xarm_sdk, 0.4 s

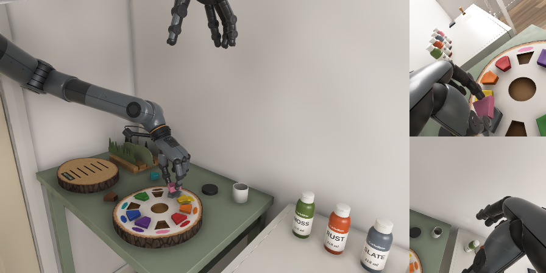R 505 -22 467, 0 0 -100, 100 0 0, 96, tips 17 -13 122, 29 106 123, 6 107 125, -18 107 121. L 513 109 73, 1 -7 -100, -33 94 -7, 14, tips 17 -25 123, 25 -67 125, 6 -45 64, -13 -42 57. Camera 204 -500 453, 53 78 -33, 83 -55 3
right.set_servo_cartesian([505.0, -22.1, 466.7, -180.0, 0.1, 90.0])
right.set_gripper_position(850)
right.move_thumb(16.8, -12.6, 122.0)
right.move_index(29.1, 106.0, 123.5)
right.move_middle(5.6, 106.9, 124.6)
right.move_ring(-18.0, 106.8, 121.1)
left.set_servo_cartesian([513.0, 109.3, 72.5, -175.7, -0.8, -160.6])
left.set_gripper_position(128)
left.move_thumb(16.7, -24.9, 123.4)
left.move_index(25.3, -66.7, 124.7)
left.move_middle(5.6, -45.0, 63.7)
left.move_ring(-13.5, -42.1, 57.2)

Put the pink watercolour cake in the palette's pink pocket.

right.set_servo_cartesian([504.7, -22.4, 466.8, -180.0, 0.0, 90.0])
left.set_servo_cartesian([446.8, 22.5, 71.6, -174.8, -1.1, -181.2])
left.set_gripper_position(5)
left.move_thumb(18.9, -35.9, 121.3)
left.move_index(24.3, -55.8, 121.7)
left.move_middle(5.6, -45.0, 63.6)
left.move_ring(-13.2, -41.3, 57.6)
